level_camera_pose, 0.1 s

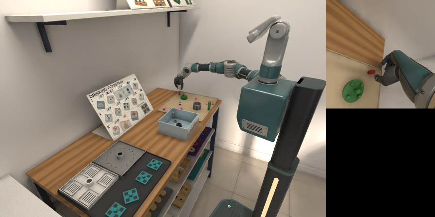R 117 614 1472, 11 99 11, -70 0 71, 15, tips 15 26 124, 15 68 125, 6 43 74, -10 40 66, -22 39 59. Base. Camera 1565, -2 48 88, 100 3 0
R529654618511599511430500571015t500500500i500500500m500500500r500500500l500500500 B500500500

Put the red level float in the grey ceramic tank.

R529654618511599511430500571016m500500499
